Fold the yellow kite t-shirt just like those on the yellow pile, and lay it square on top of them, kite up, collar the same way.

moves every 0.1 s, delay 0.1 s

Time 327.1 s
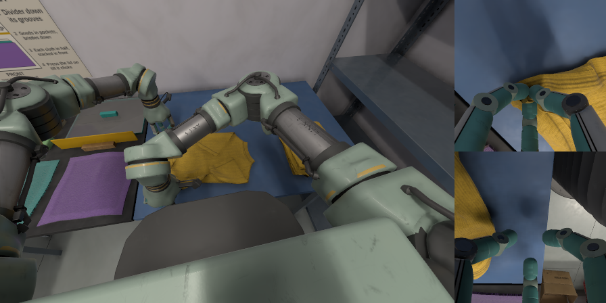C555 R455630292490599498466495406034t500475647i521512646m479513646e518561330 L434632367500600500598500517002t500507647i509495648m492494646e406552305 E488554

R507475507t500496500i504502500
R510473510t500494500i506504500m494504500
R513473512i503502500m496502500
R517475516t500494500i505503500m494503500
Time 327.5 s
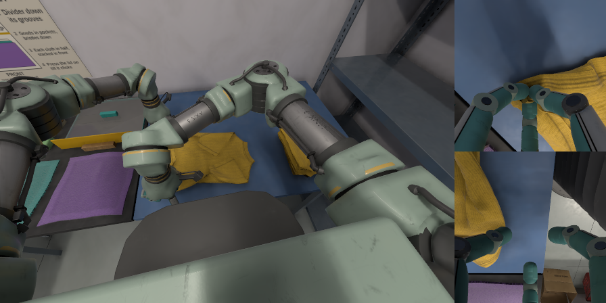C555 R457622294490599498466495406050t500467647i528516646m472516646e521556332 L434632367500600500598500517002t500507647i509495648m492494646e406552305 E488554

R521479519499500501500t500496500m496502500
R526483524t500494500i506503500m495503500
R531487527t500496500i504502500
R535492531500500501500t500494500i505503500m495503500
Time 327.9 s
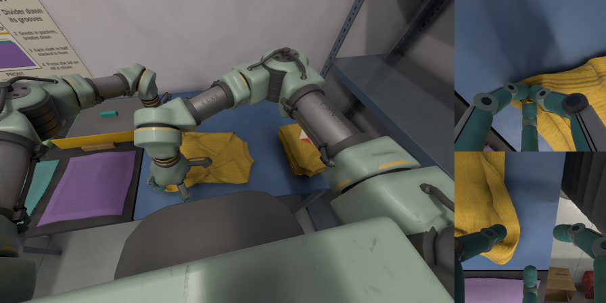C555 R464616301489599497466494406062t500461647i534519647m466519646e530551335 L434632367500600500598500517002t500507647i509495648m492494646e406552305 E488554

R538495533500500502500t500497500
R542499536t500496500i504502500m496502500
R544501538t500498500
R546502539500500501500
